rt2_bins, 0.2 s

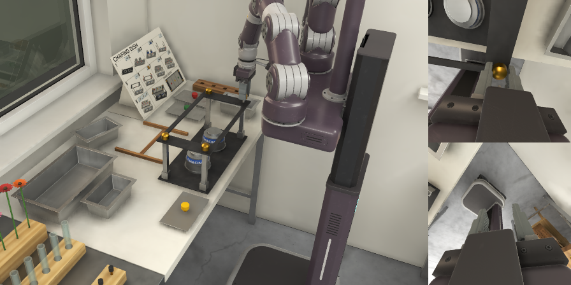R 129 -406 1023, -1 0 -100, -59 -81 0, 46. L 308 -193 985, 0 1 -100, 0 -100 -1, 27. Base. Camera -204 1395 1861, 31 -77 -55, -92 -39 4

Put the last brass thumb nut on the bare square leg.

0 128 128 128 128 128 128 130 128 128 123 128 128 128 203 128 128 128
